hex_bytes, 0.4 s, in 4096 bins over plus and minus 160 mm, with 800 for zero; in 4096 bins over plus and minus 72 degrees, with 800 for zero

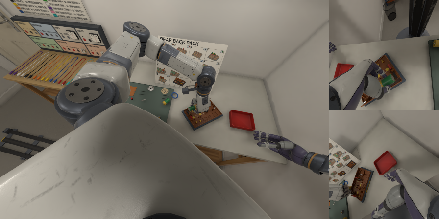R 417 487 127, -83 41 38, 56 61 57, 96, tips 15 -12 123, 21 106 124, 4 106 125, -13 107 122, -28 104 102. L 169 556 326, -18 91 36, -39 -40 83, 11, tips 16 -28 124, 17 -63 125, 6 -45 62, -10 -42 56, -22 -42 51. Base. Head 47 60. Camera 632, 0 87 49, 100 0 0

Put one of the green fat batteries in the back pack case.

8008008008008008000008008008008008008008008008008008008008008008007D77BF8577FB80F7F1FFF800800800800800800800800800800800800800800800800800800800800
